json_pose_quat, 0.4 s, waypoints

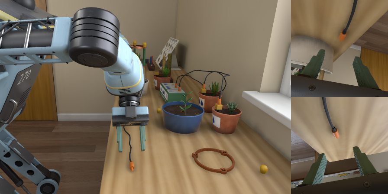R 466 -255 65, 3 -70 -71, 100 3 0, 55. L 442 336 65, -4 71 -71, -100 -7 0, 58. Base. Camera 431 -841 418, 11 94 -32, 99 -11 3
{"right": {"position": [0.466, -0.255, 0.065], "rotation": [0.275, 0.644, 0.663, -0.264], "gripper": 0.055}, "left": {"position": [0.442, 0.336, 0.065], "rotation": [0.263, -0.675, 0.631, 0.278], "gripper": 0.058}, "base": [0.000, 0.000, 0.000]}

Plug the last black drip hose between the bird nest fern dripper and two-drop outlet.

{"right": {"position": [0.465, -0.255, 0.012], "rotation": [0.275, 0.643, 0.665, -0.263], "gripper": 0.022}, "left": {"position": [0.443, 0.335, 0.013], "rotation": [0.263, -0.677, 0.630, 0.274], "gripper": 0.023}}
